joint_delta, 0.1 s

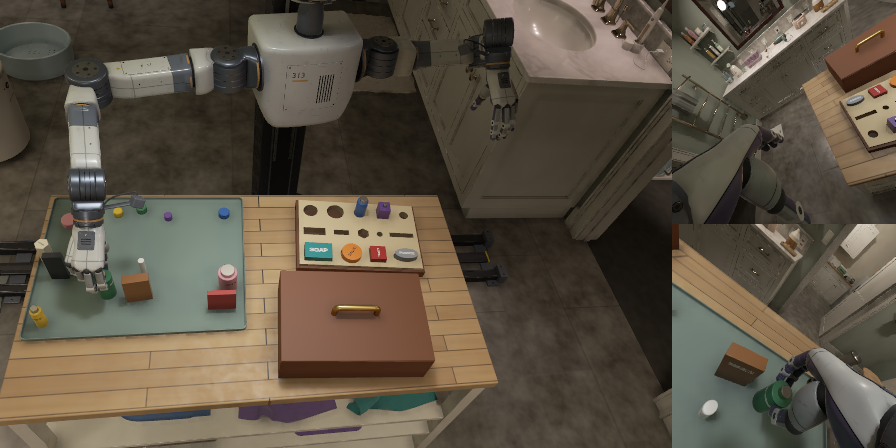R joints 88 91 -90 89 -101 52 -162, 509 -609 75, 0 -1 -100, 96 -26 0, 33, tips 15 22 125, 24 70 125, 6 70 126, -10 40 66, -21 39 60. L joints 94 88 -50 121 93 -97 33, 400 391 299, 0 0 -100, -100 0 0, 96, tips 15 12 123, 21 -106 124, 4 -106 125, -13 -107 122, -28 -104 102. Torso joints 621. Base. Camera 1244 -475 1153, -55 32 -77, 33 93 15

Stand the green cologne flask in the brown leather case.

R497499498498501496500486t500502500i499499500m500497499r500500500l500500500 L500498500500499499501500 B500500500
